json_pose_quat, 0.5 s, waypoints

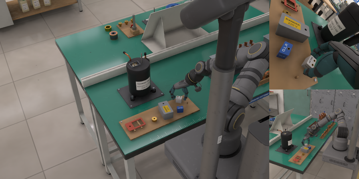R 453 -69 26, -2 1 -100, 70 71 0, 42, tips 13 12 105, 20 67 105, 6 67 106. Base. Camera -506 585 1099, 69 -30 -66, -45 -89 -7
{"arm": {"position": [0.453, -0.069, 0.026], "rotation": [0.012, -0.379, -0.925, -0.003], "gripper": 0.042, "thumb": [0.013, 0.012, 0.105], "index": [0.020, 0.067, 0.105], "middle": [0.006, 0.067, 0.106]}, "base": [0.000, 0.000, 0.000]}

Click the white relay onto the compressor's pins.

{"arm": {"rotation": [0.000, -0.379, -0.925, 0.002], "gripper": 0.031, "thumb": [0.013, 0.019, 0.105], "index": [0.020, 0.062, 0.105], "middle": [0.006, 0.061, 0.106]}}
